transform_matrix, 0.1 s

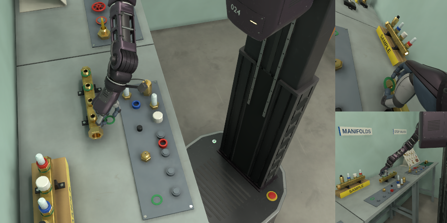R 458 -177 92, 0 0 -100, 99 15 0, 17, tips 15 18 91, 15 59 92, 5 37 56, -8 35 50, -18 34 45. Base. Camera 786 499 1123, -38 -46 -80, -77 63 0
matrix: -0.145 0.989 0.000 0.458 0.989 0.145 -0.002 -0.177 -0.002 0.000 -1.000 0.092; gripper: 0.017; thumb: 0.015 0.018 0.091; index: 0.015 0.059 0.092; middle: 0.005 0.037 0.056; ring: -0.008 0.035 0.050; little: -0.018 0.034 0.045
base: 0.000 0.000 0.000

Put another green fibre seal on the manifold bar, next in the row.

matrix: -0.145 0.989 -0.002 0.457 0.989 0.145 -0.003 -0.236 -0.003 -0.002 -1.000 0.106; gripper: 0.002; thumb: 0.015 0.032 0.086; index: 0.017 0.045 0.086; little: -0.017 0.034 0.045
